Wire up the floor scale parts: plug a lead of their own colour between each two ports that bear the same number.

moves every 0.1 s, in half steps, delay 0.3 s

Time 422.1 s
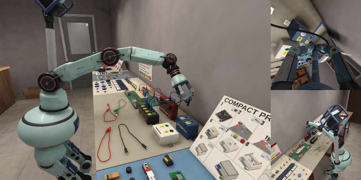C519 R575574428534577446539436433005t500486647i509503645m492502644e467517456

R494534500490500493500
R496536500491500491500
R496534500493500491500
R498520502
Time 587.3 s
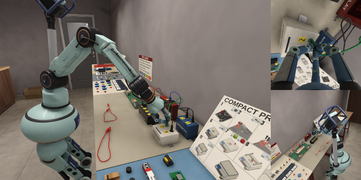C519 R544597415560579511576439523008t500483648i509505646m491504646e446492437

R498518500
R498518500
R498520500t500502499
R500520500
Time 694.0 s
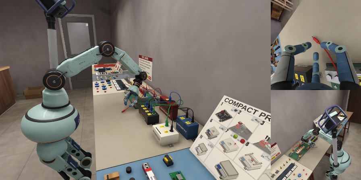C519 R485610489455572447546570555026t500480646i518511646m482511646e453508494

R492528493t500501500i498499500m502499500
R498520498t500507497i491495496m509495496
R500514500t500498501i502501501m498501501
R500508500t500498501i502502502m497502502
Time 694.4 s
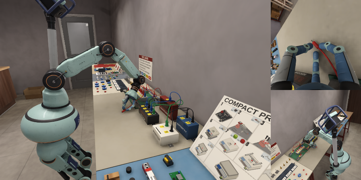C519 R482616485455572446546570555016t500484646i514508645m486508645e454510493

Ri505504504
Ri505505504m494505504
Ri506506504m494506504
Ri507507504m494507504
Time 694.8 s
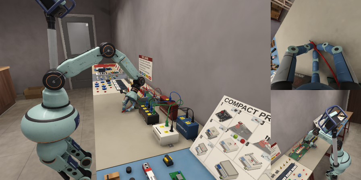C519 R482618485456572447546569555012t500483646i511505644m488505644e455511493

Rt500504500i491497498m509497498
Ri490497496m510497496
hold
Rt500503500i494500498m506500498
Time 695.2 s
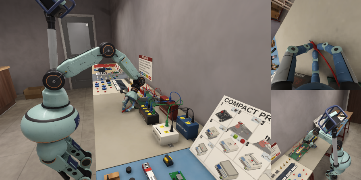C519 R482618485456572447546569555008t500484646i510504645m490504645e455510493

Rt500505499
Rt500507499
Rt500507498
hold
hold
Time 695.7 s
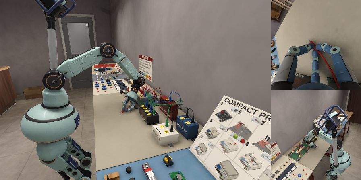C519 R482618485456572446546570555007t500485647i509503645m490504645e455511493

hold
R502494502
R504478506
R505452510t500499499
R505436514t500495499i493498497m508498497
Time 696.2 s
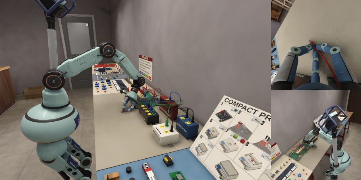C519 R482617486455572446546570555006t500487647i509505645m490505645e455510493

R503456510t500494499i492497497
R502486504i491498497m509497497
Rt500501501
Rm509498496
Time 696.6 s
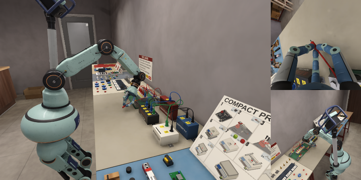C519 R483607488456572447546569555008t500485646i509504645m491505646e452505493

R500496500
R500478500504500498500
R500458500510498497500
R502446502520494499500
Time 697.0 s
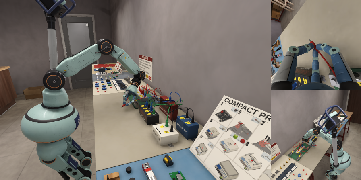C519 R483606488455572447546570555007t500485647i509504646m491504646e452505493

R504444506530492504500
R504450506534492504500
R506456506534490504500
R507462511534486504500
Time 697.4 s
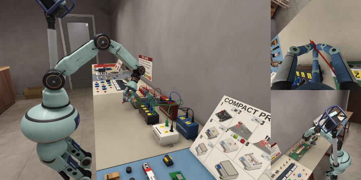C519 R483596489457579456544560566007t500485647i509504646m491504646e446495488

R507468515532486502500
R509470519532486502500
R511474519532484500500
R511480521530482498500
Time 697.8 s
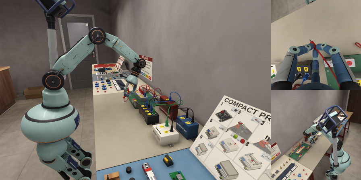C519 R485588492459587474535542583007t500485647i509504646m491504646e442487483

R510482523530482498500
R512484525532482498500
R514486525530480498500
R514486523530480496500
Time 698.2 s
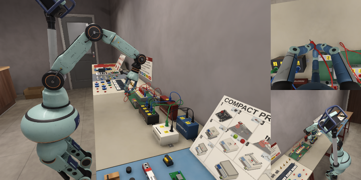C519 R487583497461592490524521595007t500485647i509504646m491504646e439483479

R512486525530480494500
R512486523529480492500
R512486523529480492500
R514486523529480492500
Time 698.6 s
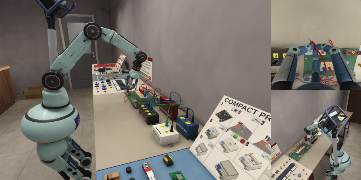C519 R490580503464593506509497600007t500485647i509504646m491504646e438482477

R514484525527480490500
R514484525527480488500
R514488525527480488500
R516498525527480488500
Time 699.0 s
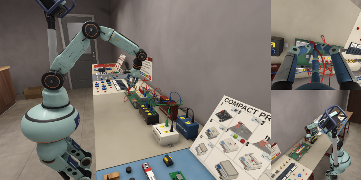C519 R493576509469593521492476597007t500485647i509504646m491504646e437481476

R518510527527478490500
R514526523529478490500
R511544517529480492500
R507564509528482494500
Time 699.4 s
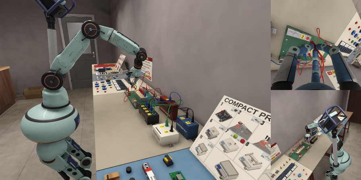C519 R497576516472589537472456585007t500485647i509504646m491504646e438482475

R506574504526484496500
R504564504518490499500
R500548502
R498526500502498502500
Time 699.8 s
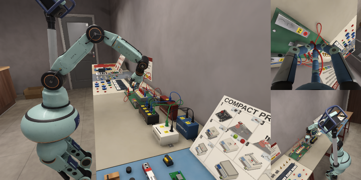C519 R499588518470582549460442572007t500485647i509504646m491504646e446489474

hold
hold
hold
hold
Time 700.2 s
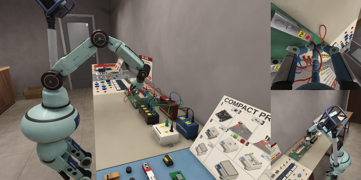C519 R499595519468579552460439568007t500485647i509504646m491504646e450494474

hold
hold
hold
hold
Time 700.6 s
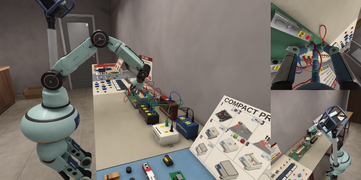C519 R499595519468580552460439568007t500485647i509504646m491504646e450493474

hold
hold
R500502500500500498500
R500512500500500496500
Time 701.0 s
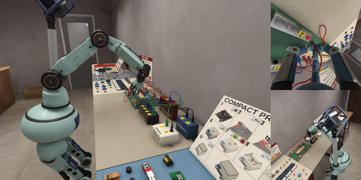C519 R499595519468580552460439569007t500485647i509504646m491504646e450493474

R500520500502500494500
R500518502
R502512504502500498500
R500508506
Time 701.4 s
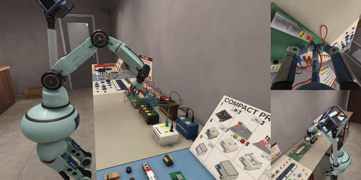C519 R499597519470580552458440568007t500485647i509504646m491504646e450494474

R500508504
R500508504
R502508504
hold
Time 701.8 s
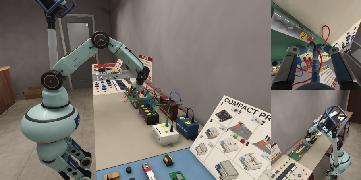C519 R499599520471580553458440567007t500485647i509504646m491504646e451495474

R500504500
hold
R500504498
hold
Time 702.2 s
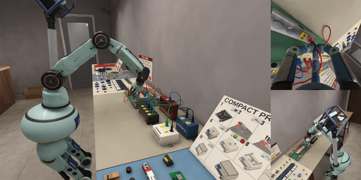C519 R499600520471580553458440567007t500485647i509504646m491504646e451496475

hold
hold
hold
R500506500t500501500
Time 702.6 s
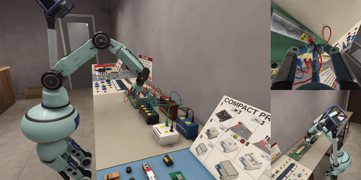C519 R499601520471580553458439567007t500486647i509504646m491504646e452496474

R500510502
R500512502
R502514500
R500516500
R500518500i492497496
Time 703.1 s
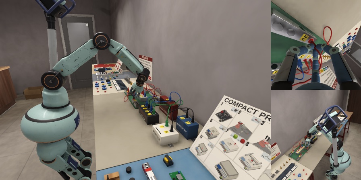C519 R499602520471580553458439567006t500486647i509504646m490504646e452497475

R500518500
R500520500
R500524500
R500526500
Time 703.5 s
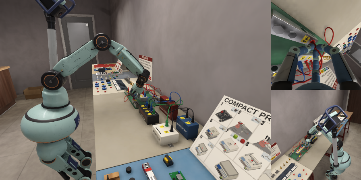C519 R499604520471579553458439567008t500486647i509507646m491507646e453498475

R498526502498500500500
R498524504
hold
hold
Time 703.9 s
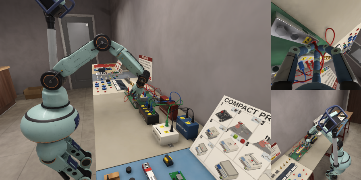C519 R500605519471579554457439567012t500486647i508511646m490511646e454499474

R498522506
R498518506
R497510508
R497504508
R497498508
R498494506i491495496m509495496
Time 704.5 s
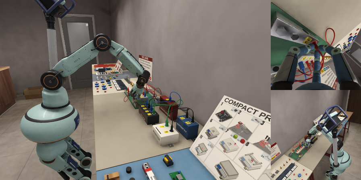C519 R500605519471579554458439567010t500486647i509510646m491509646e453498474

R498494502m509498496
R500496500i491499497m508500497
R500496500t500501499i491500496
hold
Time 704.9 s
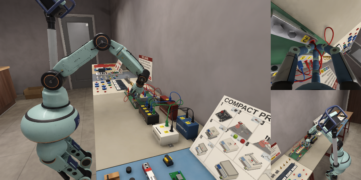C519 R499603520471580553458440567007t500486647i509504646m491504646e452497475

Rm509500497
hold
Rt500488500i513509500m487509500
Rt500473500i527517499m473517499
R500498500t500468500i539523497m460524497
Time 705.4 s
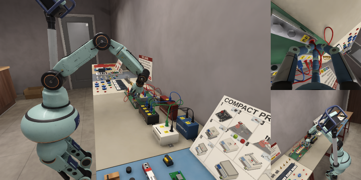C519 R499603520471580553457440568006t500487646i509504646m491504646e452497475

Rt500479500i524513500m476514500
Ri509505501m490505500
Rm501499501
Rt500495501i498498501
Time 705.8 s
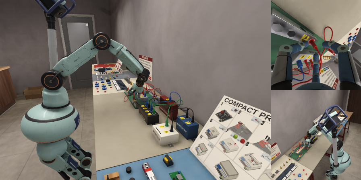C519 R499603520471580553457440567069t500459647i537522645m462522646e452497475

R500502498
R502498496t500494500i499499500
R502496494t500493500
R503490492
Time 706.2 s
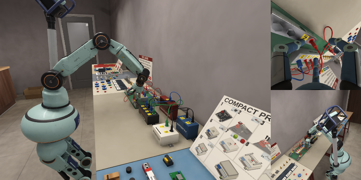C519 R499602520471580553457440568075t500457646i541523647m459524646e452497475

R505484490
R507478488t500501500
R509472485t500503500
R511464481
